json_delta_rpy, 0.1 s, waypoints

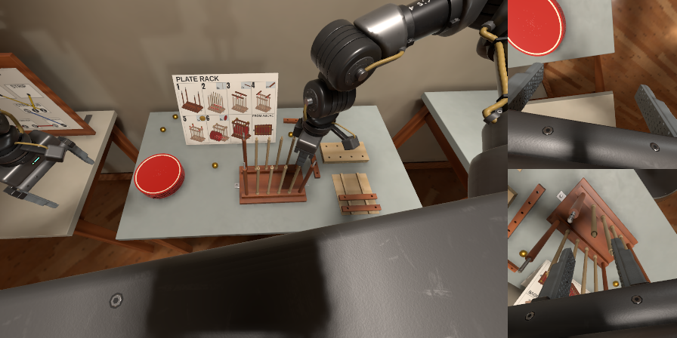R 392 -208 1090, 0 0 -100, -78 62 0, 45. L 401 381 1132, 0 0 -100, -87 50 0, 110. Base. Head -11 61. Camera 113 -11 1573, 47 -9 -88, -18 -98 0

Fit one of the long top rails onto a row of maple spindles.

{"right": {"position": {"x": 48.1, "y": -44.0, "z": 7.0}, "rotation": {"roll": 0.1, "pitch": -0.1, "yaw": -9.9}}, "left": {"position": {"x": 1.2, "y": -1.0, "z": 1.1}, "rotation": {"roll": -0.3, "pitch": -0.1, "yaw": -0.1}}, "base": {"forward": 0.5, "left": 0.0, "turn_left": 0.0}}
